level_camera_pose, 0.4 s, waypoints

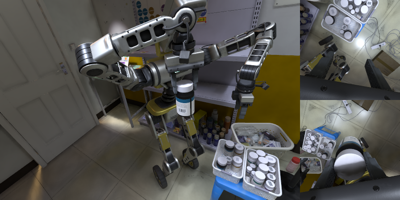R 84 244 435, 1 100 -1, -100 1 -7, 56. L 378 494 565, 0 100 0, -25 0 -97, 68. Base. Camera 1448, -8 53 84, 99 15 0
R521561359501600499400501493056 L595623391500600500475500403068 B500500500

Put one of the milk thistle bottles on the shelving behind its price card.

R521561359501600499400501492048 L602660393500600500474500403068
